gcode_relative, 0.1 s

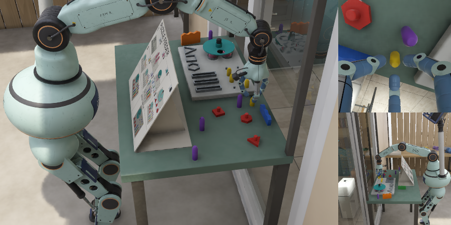R 645 -100 46, 0 0 -100, 12 99 0, 30, tips 0 -23 146, 20 12 146, -20 11 146. Base. Camera 219 -1295 978, 7 77 -63, 99 -12 -3

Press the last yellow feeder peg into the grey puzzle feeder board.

G91 G1 X0.5 Y-0.9 Z-5.8 A0.0 B0.0 C0.0 S24.0
M100 (thumb) 0.0 4.1 0.0
M100 (index) -4.2 -2.0 0.0
M100 (middle) 3.9 -1.8 0.1
